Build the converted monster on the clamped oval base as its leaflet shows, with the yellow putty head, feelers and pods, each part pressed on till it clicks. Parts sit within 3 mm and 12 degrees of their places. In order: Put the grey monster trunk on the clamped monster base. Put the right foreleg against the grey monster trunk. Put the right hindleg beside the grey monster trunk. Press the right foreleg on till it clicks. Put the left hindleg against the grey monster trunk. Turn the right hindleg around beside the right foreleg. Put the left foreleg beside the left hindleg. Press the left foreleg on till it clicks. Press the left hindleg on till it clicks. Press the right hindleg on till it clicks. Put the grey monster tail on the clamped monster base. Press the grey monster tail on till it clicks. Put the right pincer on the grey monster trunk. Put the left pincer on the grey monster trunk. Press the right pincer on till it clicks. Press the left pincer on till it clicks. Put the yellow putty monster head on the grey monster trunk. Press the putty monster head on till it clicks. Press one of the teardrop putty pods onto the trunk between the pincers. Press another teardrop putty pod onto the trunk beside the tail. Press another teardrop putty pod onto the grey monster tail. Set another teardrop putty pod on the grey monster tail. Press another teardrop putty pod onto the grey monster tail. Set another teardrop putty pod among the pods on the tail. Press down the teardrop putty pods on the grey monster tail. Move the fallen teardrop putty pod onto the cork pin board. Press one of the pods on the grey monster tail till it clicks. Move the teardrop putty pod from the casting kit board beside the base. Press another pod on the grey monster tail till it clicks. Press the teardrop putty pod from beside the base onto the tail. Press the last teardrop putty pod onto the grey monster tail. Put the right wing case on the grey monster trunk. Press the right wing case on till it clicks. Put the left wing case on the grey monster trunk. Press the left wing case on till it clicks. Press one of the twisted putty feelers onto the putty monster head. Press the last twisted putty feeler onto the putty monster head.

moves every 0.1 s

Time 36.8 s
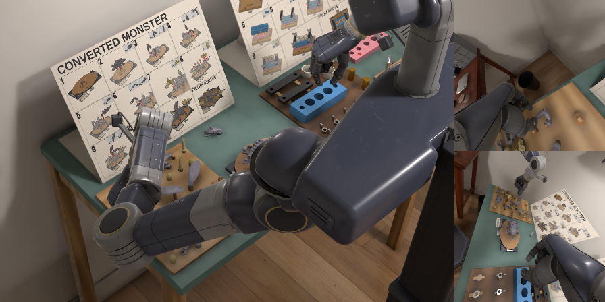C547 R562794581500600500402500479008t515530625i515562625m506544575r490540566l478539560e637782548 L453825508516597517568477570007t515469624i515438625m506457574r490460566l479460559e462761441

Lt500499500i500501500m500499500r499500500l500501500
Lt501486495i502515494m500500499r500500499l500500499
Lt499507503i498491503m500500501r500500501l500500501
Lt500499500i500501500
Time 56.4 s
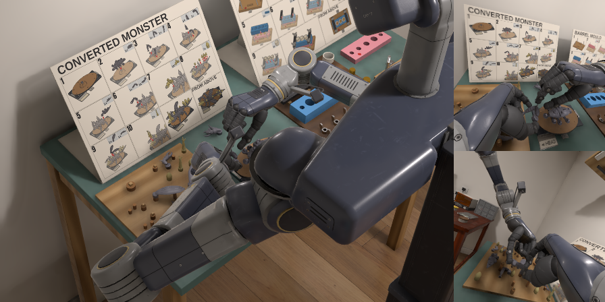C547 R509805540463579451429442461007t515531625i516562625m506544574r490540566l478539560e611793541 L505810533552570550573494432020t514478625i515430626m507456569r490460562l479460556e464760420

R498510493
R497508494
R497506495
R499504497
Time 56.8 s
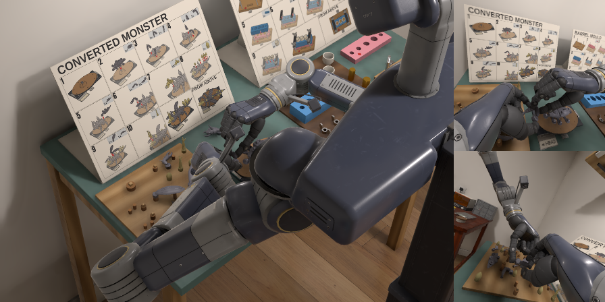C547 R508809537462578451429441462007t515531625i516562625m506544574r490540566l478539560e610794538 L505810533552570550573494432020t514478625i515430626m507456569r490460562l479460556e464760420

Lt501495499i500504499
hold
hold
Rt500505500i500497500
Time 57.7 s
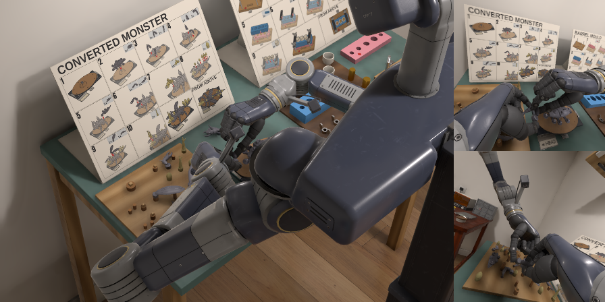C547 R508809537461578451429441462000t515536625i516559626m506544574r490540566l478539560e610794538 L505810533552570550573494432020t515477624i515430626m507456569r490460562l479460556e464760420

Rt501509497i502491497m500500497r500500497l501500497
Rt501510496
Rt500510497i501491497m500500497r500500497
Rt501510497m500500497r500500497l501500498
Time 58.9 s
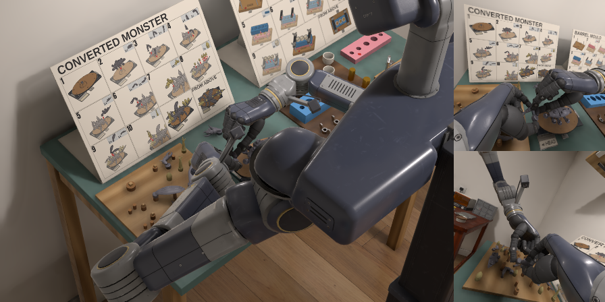C547 R508809537461578451429441462000t515537624i516558625m506544565r490540558l478540552e610794538 L505810533552570550573494432020t515478624i515429626m507456569r490460562l479460556e464760420

Lt500502500i500498500
Rm500501499r500502499l500501499 Lt500503500i500497500
Lt500504500i500496500
Li500496500m500500502r500500501l500500501
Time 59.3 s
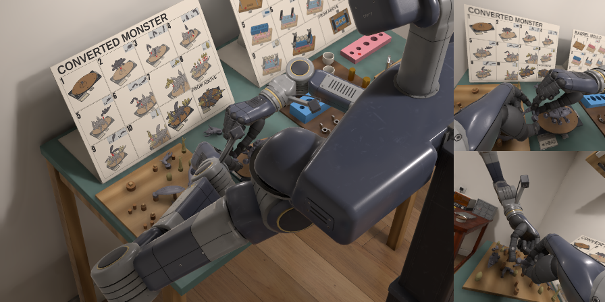C547 R508809537461578451429441462000t515537624i516558625m506545563r490542556l478542551e610794538 L505810533552570550573494432025t514481625i515426626m507456569r490460562l479460556e464760420

Lm500500503r500500502l500500502
Lm500500504
Lm500500503r500500502
Lm500500502r500500502l500500501
hold
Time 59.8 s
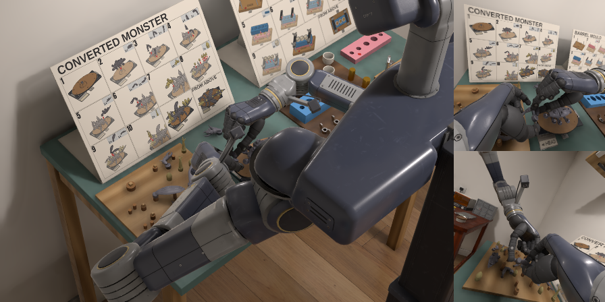C547 R508809537461578451429441462000t515537624i516558625m506545563r490542556l478542551e610794538 L505810533552570550573494432028t514483625i515423626m507457573r490460565l478460558e464760420

Lm500500501
Li500501500r500500501l501501501e508510495
Le517521489
Le522526487
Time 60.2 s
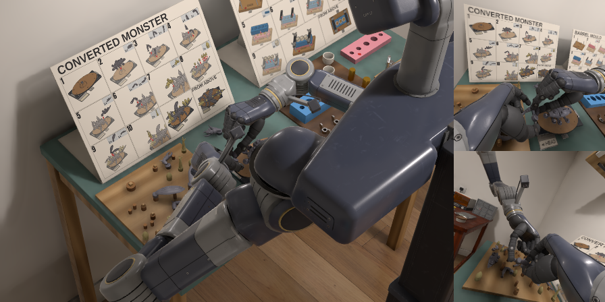C547 R508809537461578451429441462000t515537624i516558625m506545563r490542556l478542551e610794538 L505810533552570550573494432028t514483625i515424626m507457574r490460566l479461559e468764417

Le524527488
Le526527490
Le528526492
Le531526494
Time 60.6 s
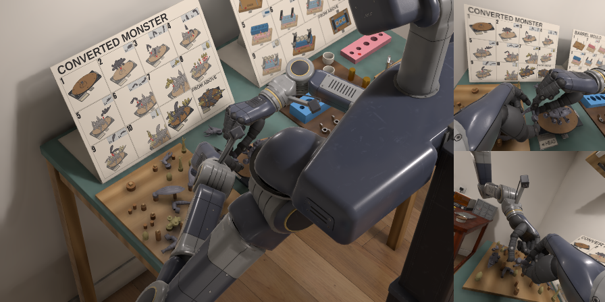C547 R508809537462578451429441462000t515537624i516558625m506545563r490542556l478542551e610794538 L505810533552570550573494432028t514483625i515424626m507457574r490460566l479461559e479776412

Le533525495
Le533523498
L499497498e521513499
L497494496
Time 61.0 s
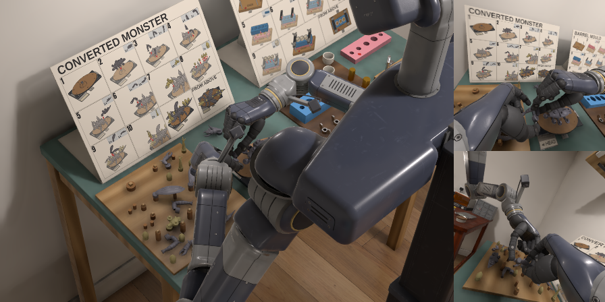C547 R508809537461578451429441462000t515537624i516558625m506545563r490542556l478542551e610794538 L505810532552569550573494432028t514483625i515424626m507457574r490460566l479461559e492785411

L494490493
L490486489
L488483486500502503500
L488483485499504506500
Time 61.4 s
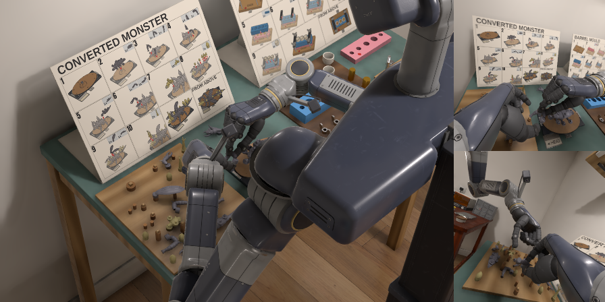C547 R508809537461578451429441462000t515537624i516558625m506545563r490542556l478542551e610794538 L500804527550571549572496431028t514483625i515424626m507457574r490460566l479461559e488780407

L492489486498508512500
R501499500 L497497487497512518500
R502496503503498500500 L499501488495516522500
R502494507507495499500 L499502487494518523500
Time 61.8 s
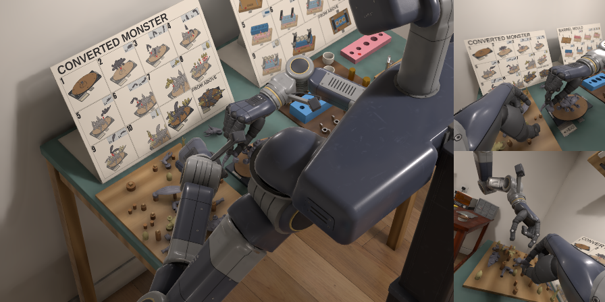C547 R508808538463580452430442459000t515537624i516558625m506545563r490542556l478542551e610794539 L497803521537586535556510418028t514483625i515424626m507457574r490460566l479461559e479771404

R503495512512491498500 L498502487492519522500
R505497515517487496500 L499502487491520521500
R505498518520484495500 L500502488491521519500e469458516
R506498521522481494500 L499502488490520518500e472458519
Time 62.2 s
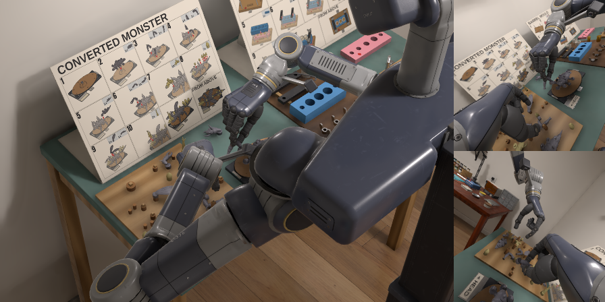C547 R510808546476592469438461432000t515537624i516558625m506545563r490542556l478542551e606786553 L496804515516598514525510404028t514483625i515424626m507457574r490460566l479461559e466755408

R506498522522480492500 L499502490490517515500e477463520
R506499522521480491500 L500502491492514511500
R506502520519480490500 L500501493494510507500
R505506518516482490500 L501500495496507505500
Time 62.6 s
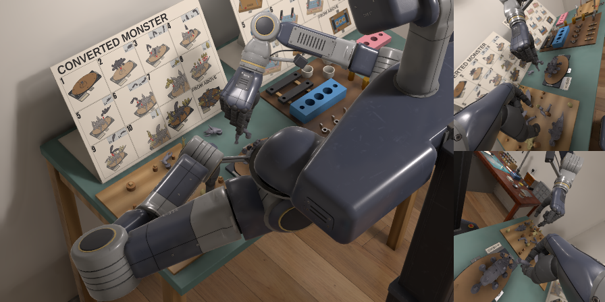C547 R513808556493599491457489410000t515537624i516558625m506545563r490542556l478542551e597772566 L495805512503600502507502400028t514483625i515424626m507457574r490460566l479461559e459742415

R503516511510488493500e483483509
R502525504e493497500 L501500499499501501500
R502524500
R502517499
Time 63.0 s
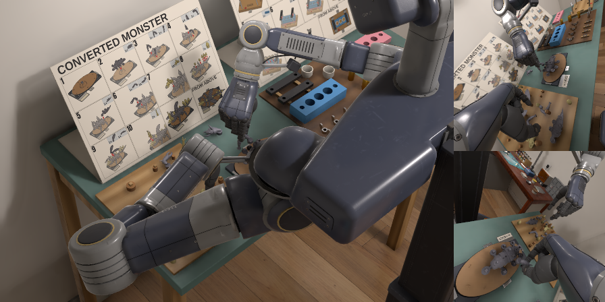C547 R514818559500600499466499406000t515537624i516558625m506545563r490542556l478542551e592770568 L494805511500600500503500400028t514483625i515424626m507457574r490460566l479461559e458740417

R501509499
hold
hold
hold
R501499500499500500500
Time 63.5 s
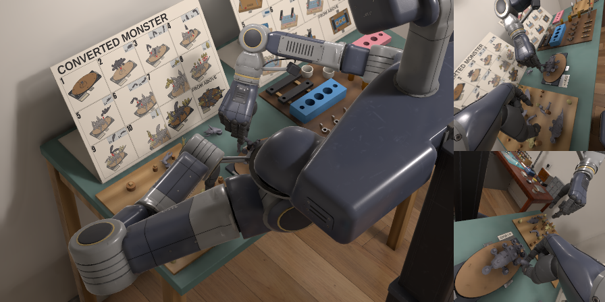C547 R513819559500600499466499406000t515537624i516558625m506545563r490542556l478542551e592770567 L494805511500600500504500400028t514483625i515424626m507457574r490460566l479461559e458740417

R501499501498500500500
R500500501498500500500
R500500501498500500500
R501499500497500500500
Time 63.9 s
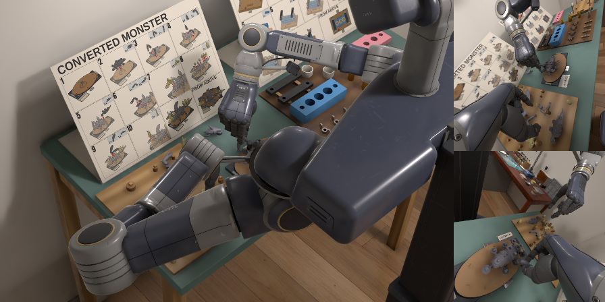C547 R513820560500600496466497406000t515537624i516558625m506545563r490542556l478542551e591770567 L494805511500600500504500400028t514483625i515424626m507457574r490460566l479461559e458740417

R501499500497500500500
hold
R501500500
R501501500
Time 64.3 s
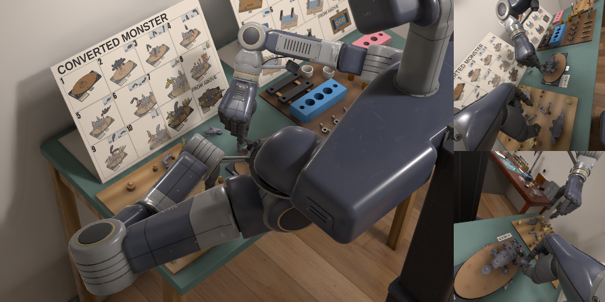C547 R513820560500600494466494406000t515537624i516558625m506545563r490542556l478542551e591770567 L494805511500600500504500400028t514483625i515424626m507457574r490460566l479461559e458740417

R501502500
R501503499
R501503499
R501503499
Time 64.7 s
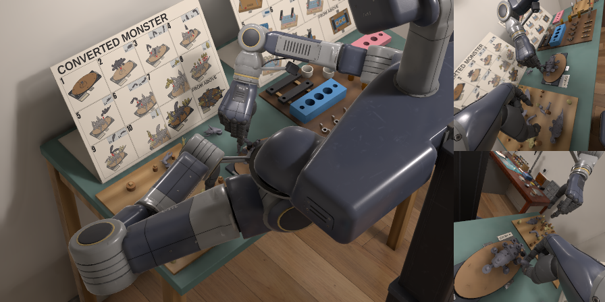C547 R513821560500600494466494406000t515537624i516558625m506545563r490542556l478542551e591770566 L494805511500600500504500400028t514483625i515424626m507457574r490460566l479461559e458740417

R502502499
hold
hold
hold
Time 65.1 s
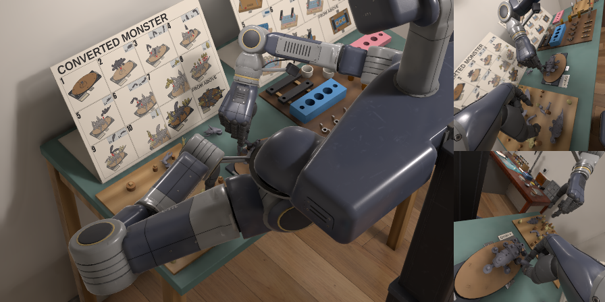C547 R514822560500600494466494406000t515537624i516558625m506545563r490542556l478542551e591771566 L494805511500600500504500400028t514483625i515424626m507457574r490460566l479461559e458740417

Rt501505499i501495499 L496496495500496500500t500498500i500501500
Rt500501500i500499500 L490494490500491500500
Rt500499500i500501500 L482495483500485500500
Rt500497500i500503500 L475498477500480500500
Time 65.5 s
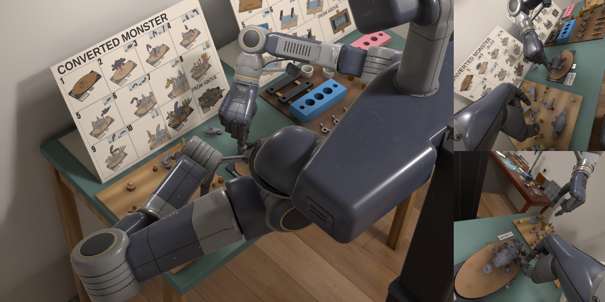C547 R514822560500600494466494406001t515536625i516559626m506545563r490542556l478542551e591771566 L490804507500600500517500401026t515481625i515425626m507457574r490460566l479461559e460741410

R501496499t500497499i500503499 L469499472500475500500e518507466
R501492500 L466503471500473500500e520508468
R501484500t500497500m500500502r500499502l500499501 L471518475499477500500
R502476500500501500500m500499506r500498506l501498505 L478533481499482500500
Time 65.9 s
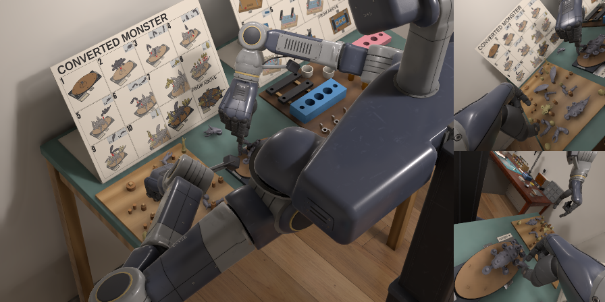C547 R514818560500600494466494406005t515533624i516562625m506545563r490542556l478542551e591770567 L476807495501600500551500414026t515481625i515425626m507457574r490460566l479461559e469745396

R507469502500505499500m500499504l500499504 L489539489500490500500
R514467506501510499500m500499507l500500504e519495507 L497537496
R526479511501519499500i500500501r500500502l500499504e537505502 L501529499
R537493514501527499500m500500505r500500502l501499504 L502519500
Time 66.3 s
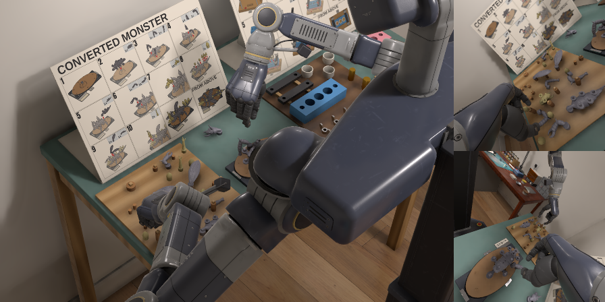C547 R519806562501600495451496413006t515532624i516562625m507543571r490540562l478540556e601770569 L472823492501600500559500419026t515481625i515425626m507457574r490460566l479461559e476756394

R542499516502531499500l501499503 L502509500
R542499516502531499500m500500502r500500502
R541500516502531499500r500500502
R539500515502530499500
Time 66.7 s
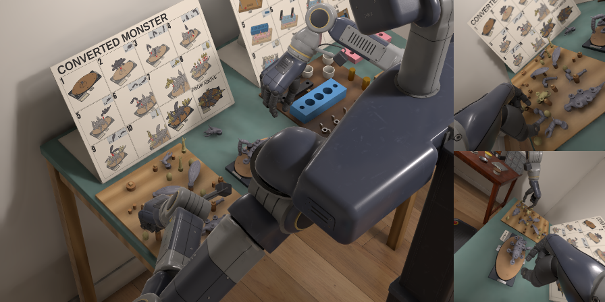C547 R537806570500600498417499445006t515532624i516562626m507544574r491540565l479539559e622780558 L473825493501600500558500419026t515481625i515425626m507457574r490460566l479461559e476757394

R534500514502527499500e529514469
R529500512501523499500
R521504508501515499500
R512508504501508500500
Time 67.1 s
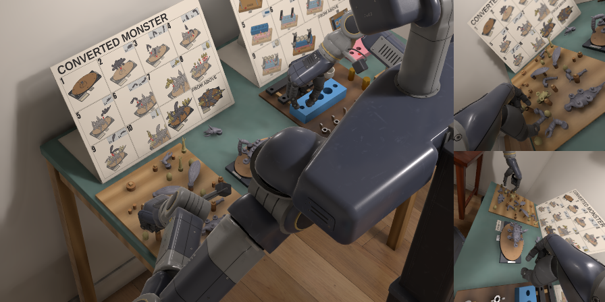C547 R550807575500600500403500476006t515532624i516562626m507544574r491540565l479539559e632786545 L473825493501600500558500419026t515481625i515425626m507457574r490460566l479461559e476757394

R505506502500504500500
R502502500
hold
hold
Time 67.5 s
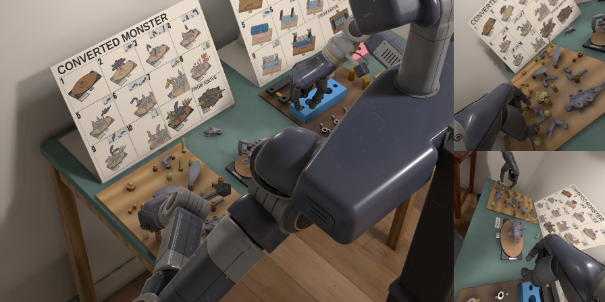C547 R551809576500600500402500479006t515532624i516562626m507544574r491540565l479539559e632787543 L473825493501600500558500419026t515481625i515425626m507457574r490460566l479461559e476757394

L501505500500500501500
L502511500
L501513499
L501511499
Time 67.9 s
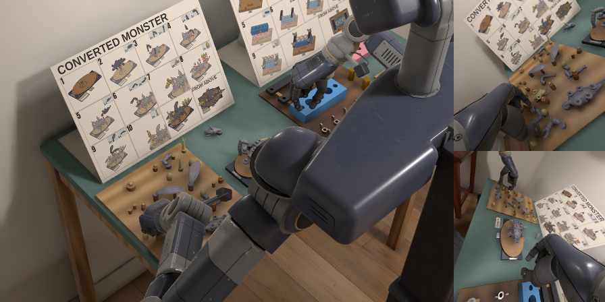C547 R551808576500600500402500479006t515532624i516562626m507544574r491540565l479539559e632787543 L473830493500600500558500419026t515481625i515425626m507457574r490460566l479461559e478760395

L501509499
L501506500e499502503
L500503500
hold
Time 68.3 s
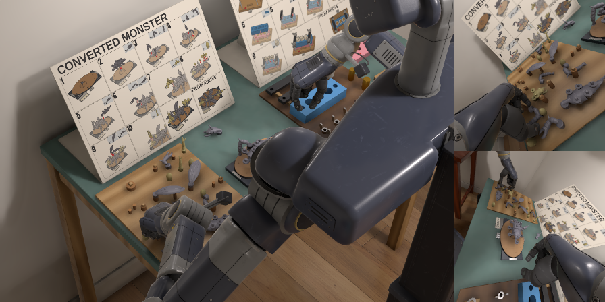C547 R551808576500600500402500479006t515532624i516562626m507544574r491540565l479539559e632787543 L473832493500600501558500419025t515481625i515426626m507457574r490460566l479461559e478761395

L500502499499499500500
Lt501500500
hold
Rt500499500 Lt500496500i500505500
L501501499t500495500i500506500
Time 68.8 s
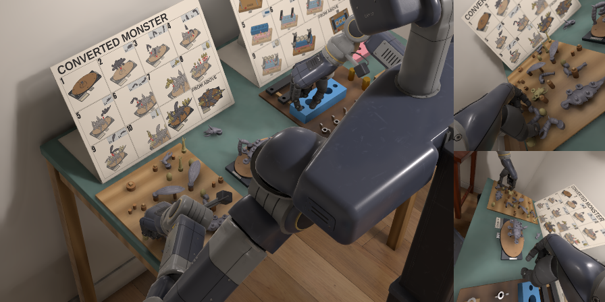C547 R551808576500600500402500479006t515531624i516562626m507544574r491540565l479539559e632787543 L473832493500600500559500419025t515481625i515426626m507457574r490460566l479461559e478761395

Lt500495500
Ri499500500 Lt500495500i500508500
L501501498t500495500i501508500
Lt500498500i501505499
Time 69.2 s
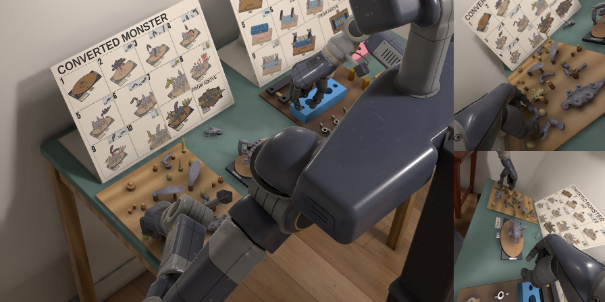C547 R551808576500600500402500479007t515531624i515562626m507544574r491540565l479539559e632787543 L473831493500600500559500419019t515476625i514428627m507457574r490460566l479461559e478761395

Lt500497499i501507498m500500498r500500498l500500499
Lm500500497r500500497l500500498
Ll500500497
Lm500500497r500499498
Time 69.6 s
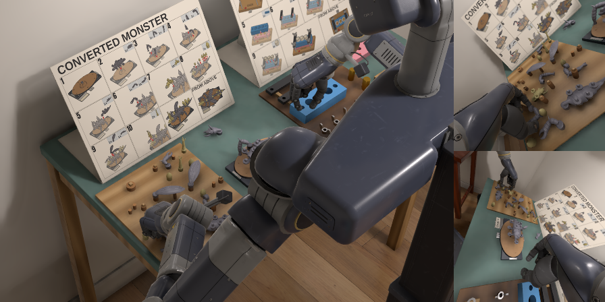C547 R551808576500600500402500479007t515531624i515562626m507544574r491540565l479539559e632787543 L473832493500600500559500419019t515476624i515429626m507456571r490460563l478461557e478761395

hold
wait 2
R500499499
R500499498
R499498497501500501500 L500498498
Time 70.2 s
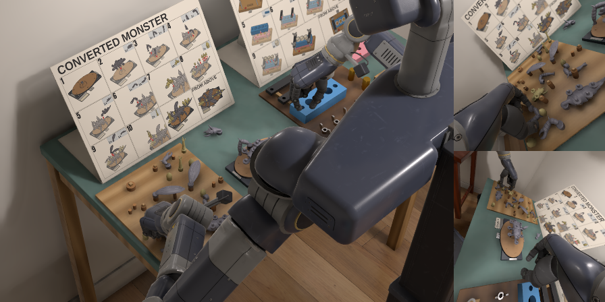C547 R551808575500600500402500479007t515531624i515562626m507544574r491540565l479539559e632787543 L473832493500600500559500419019t515476624i515429626m507456569r490459563l478461556e478761395

R498498495 L500495498
R498498494501500501500 L501491499
R497497494500500502500 L501487500
R496496493500501502500 L501479500
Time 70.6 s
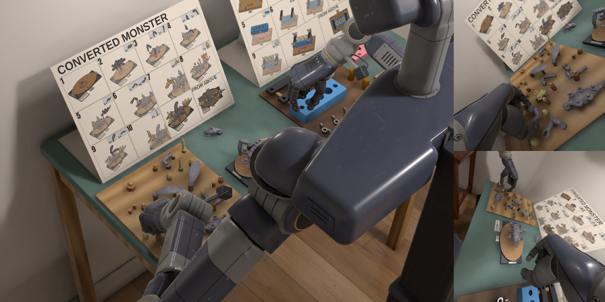C547 R549807573498600501402498479007t515531624i515562626m507544574r491540565l479539559e632788541 L473827493500600500559500419019t515477624i515430626m507457569r490459563l478461556e477759395

R495496491501501503500 L501471500
R493495487501501504500 L502461502500501499500e486477501
R491492483501501505500 L505456505500503496500e481469506
R488491480502501506500 L514466518500507487500
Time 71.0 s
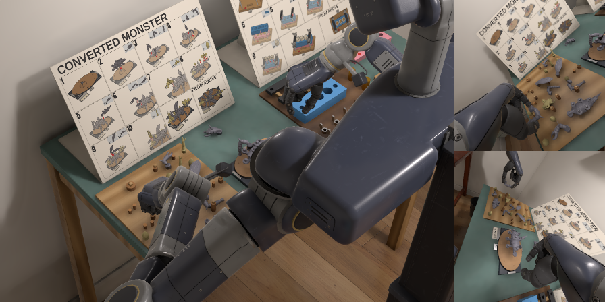C547 R546805568492600502402493481007t515531624i515562626m507544574r491540565l479539559e631790537 L474812494503600500558498418019t515477624i515430626m507457569r490459563l478461556e472750395

R486490477502501506500 L524481532500511479500
R484489474502501507500e493510481 L528492540502513475500
R481487470502501509500e490512474 L529498542503512473500
R479486466502502510500e484514465 L529501541505512473500
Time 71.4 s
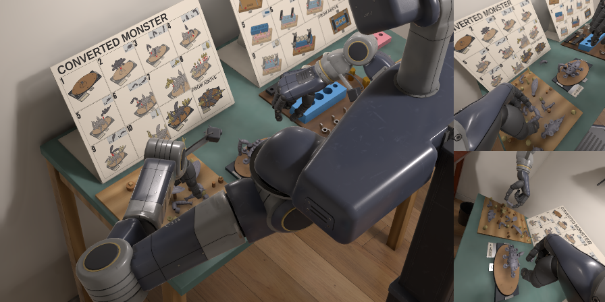C547 R537800555480598506403481482007t515531624i515562626m507544574r491540565l479539559e627795527 L488807512541591498536481408019t515477624i515430626m507457569r490459563l478461556e461744410

R479485463502502511500e480513458 L529501540507511473500
R479485465503502511500e489508467 L527502537507510475500
R479486468503502510500e511498494 L525503533507509478500t502496499i501504499r500500499l501499499
R478491469502501509500e524491515 L523503531507507480500
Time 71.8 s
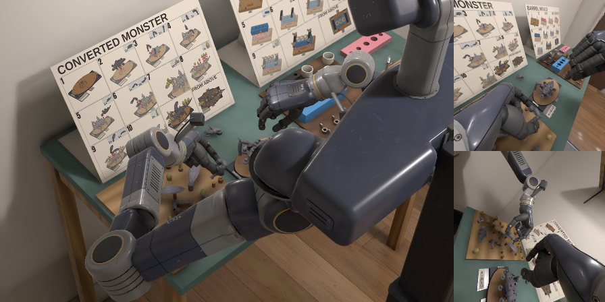C547 R526793541465593511407467484007t515531624i515562626m507544574r491540565l479539559e624798516 L500807528570571497514482403019t516477624i515430625m507457569r490459562l479460556e462757425

R476496469501501510500e523490521 L522503529507505481500
R477505476501501508500e517491522 L517506521505504486500
R480516486501500505500e511492522 L510510511503502492500
R485521495e507493521 L504509504502501496500
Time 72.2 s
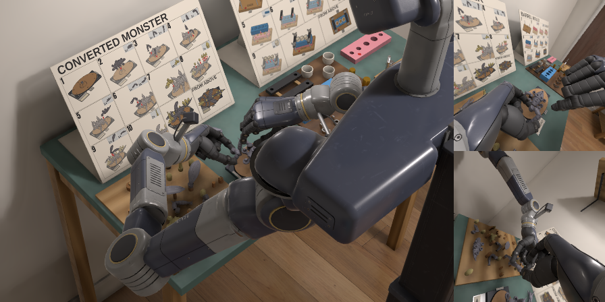C547 R516797533457589512410459485007t515531624i515562626m507544574r491540565l479539559e631794525 L506810536582557497506487401019t516477624i515430625m507457569r490459562l479460555e467769434

R491518500500500501500e504495514 L502505501501500499500
R495511501e501498506
Re500500502
hold
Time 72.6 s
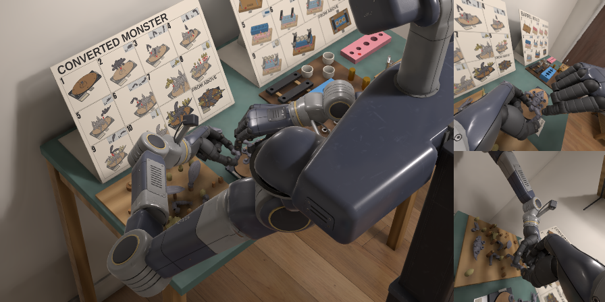C547 R514801533456589512410458485007t515531624i515562626m507544574r491540565l479539559e632793528 L506811536582557498506487401019t516477624i515430625m507457569r490459562l479460555e468770434

Lt499495500
hold
R500504500501500501500
R498509501503500502500
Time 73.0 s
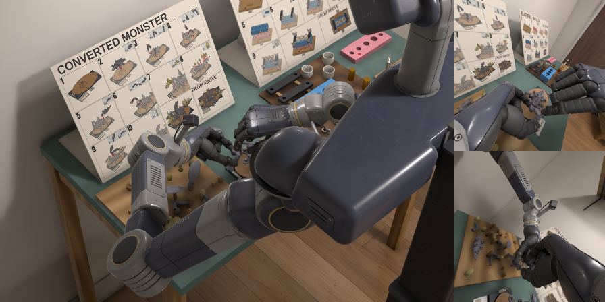C547 R514802533456589513411458485007t515531624i515562626m507544574r491540565l479539559e632793529 L506811536582557498506487401019t515477625i515430625m507457569r490459562l479460555e468770434

R497512502504500502500
R496512502
R496510502501500501500
R496508501
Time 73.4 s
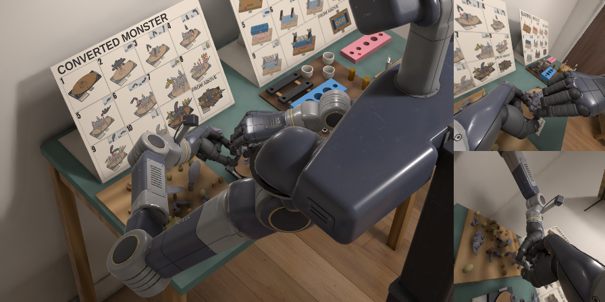C547 R511807535454587516412456483007t515531624i515562626m507544574r491540565l479539559e633792529 L506811536582557498506487401019t515477625i515430625m507457569r490459562l479460555e468770434

R498505500
hold
hold
Rt500505500i501494500
hold
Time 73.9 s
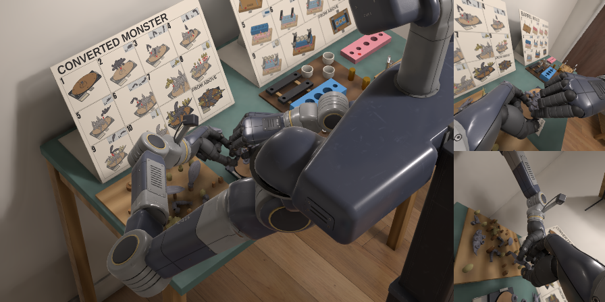C547 R511808535454587516412456483004t515533624i516560626m507544574r491540565l479539559e633792529 L506811536582557498506487401019t515477625i515430625m507457569r490459562l479460555e468770434

Rt500505500i501493500
Rt500505500i501493500
Rt500504499i501495498
Rt500508497i501491496m500500497r499500498l500500498
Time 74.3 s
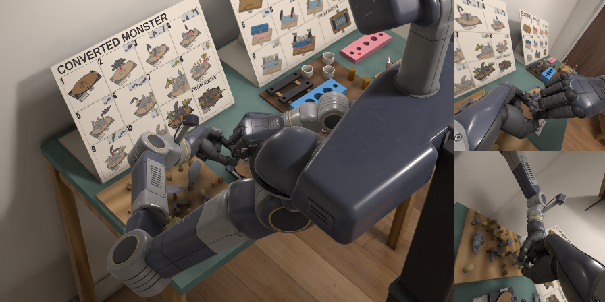C547 R511808535454587516412456483000t515534625i516556626m507544574r491540565l479539559e633792529 L506811536582557498506487401017t515475625i515430625m507457569r490459562l479460555e468770434

Rt501511496i501490496r500500497
Rm500500497l501500497
Rt502511497i502489497m500500497r500500497
Ri502489496m500500497r500500497l501501497
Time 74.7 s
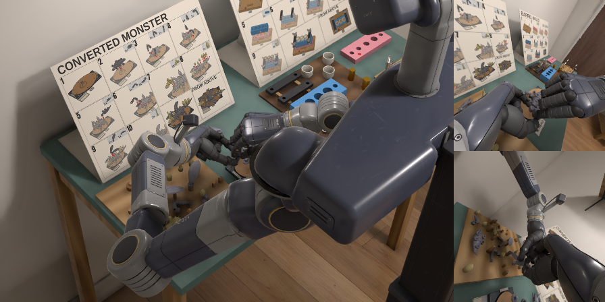C547 R511808535454587516412456483000t515535624i516556626m507544570r490540562l479539556e633792529 L506811536582557498506487401017t515475625i515430625m507457569r490459562l479460555e468770434

Rm500500497
Rm500500497r500500497l500500498
Rm500500497l500500498
Lt500498499i500503500
Rm500500497r499501498l500501498 Lt500499500i500501500
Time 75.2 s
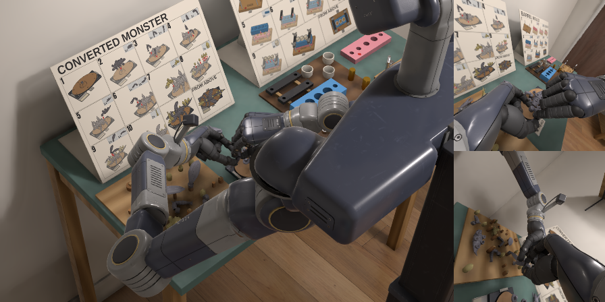C547 R511808535454587516412456483000t515535625i516555626m507544566r491540559l479540553e633792529 L506811536582557498506487401017t515475625i515430625m507457569r490459562l479460555e468770434

Lt500501500i500499500
Lt500503500i500498500
Rm500501499r500501499l500501499 Lt500504500i500496500
Lt500506500i500495500
